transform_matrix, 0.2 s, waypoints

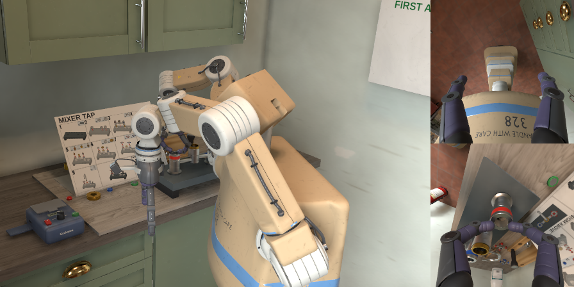R 111 -694 158, -12 -17 -98, 83 -56 -1, 21, tips 0 -21 130, 0 17 130. L 283 -31 273, 0 0 -100, 0 -100 0, 126, tips 0 75 146, 0 -74 147. Base. Camera 399 1025 864, -23 -91 -35, -97 23 6
right matrix: 0.547 0.828 -0.120 0.111 0.811 -0.560 -0.167 -0.694 -0.206 -0.006 -0.978 0.158; gripper: 0.021; thumb: 0.000 -0.021 0.130; index: 0.000 0.017 0.130
left matrix: 1.000 0.000 -0.002 0.283 0.000 -1.000 0.002 -0.031 -0.002 -0.002 -1.000 0.273; gripper: 0.126; thumb: 0.000 0.075 0.146; index: 0.000 -0.074 0.147
base: 0.000 0.000 0.000

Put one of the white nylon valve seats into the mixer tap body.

right matrix: 0.547 0.828 -0.120 0.111 0.811 -0.560 -0.168 -0.694 -0.206 -0.005 -0.979 0.158; gripper: 0.030; thumb: 0.000 -0.022 0.130; index: 0.000 0.024 0.130
left matrix: 1.000 0.000 -0.001 0.283 0.000 -1.000 0.002 -0.031 -0.001 -0.002 -1.000 0.273
